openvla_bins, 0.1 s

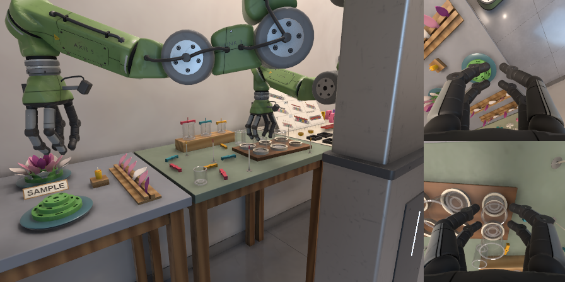R 202 -22 1063, 4 96 26, -83 17 -53, 51, tips 19 -33 146, 18 34 146, -18 33 147, -18 -33 146. L -331 11 559, 4 97 25, -5 26 -97, 16, tips 18 16 146, 18 -16 146, -18 -16 146, -18 16 146. Base. Camera 1149, -4 -97 -26

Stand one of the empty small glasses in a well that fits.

120 126 119 128 123 127 103 128 128 128 128 128 128 128 128 128 128 128 128 128 128 128 128 128 128 32 128 128 128 128 128 128 128 128 128 128 128 128 128 128 128
